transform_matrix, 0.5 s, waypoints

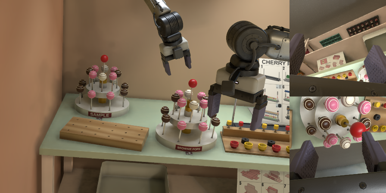R 90 -344 285, -33 11 -94, -75 58 33, 70. L 561 100 366, 0 0 -100, 0 -100 0, 94. Base. Camera 1417 456 724, -77 -54 -34, -60 80 8
right matrix: -0.582 -0.745 -0.325 0.090 -0.806 0.581 0.111 -0.344 0.106 0.327 -0.939 0.285; gripper: 0.070
left matrix: 1.000 0.000 0.000 0.561 0.000 -1.000 -0.001 0.100 0.000 0.001 -1.000 0.366; gripper: 0.094
base: 0.000 0.000 0.000

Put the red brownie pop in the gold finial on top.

right matrix: -0.582 -0.745 -0.325 0.146 -0.806 0.581 0.111 -0.401 0.106 0.326 -0.939 0.303
left matrix: 1.000 0.000 0.000 0.561 0.000 -1.000 0.000 0.100 0.000 0.000 -1.000 0.366
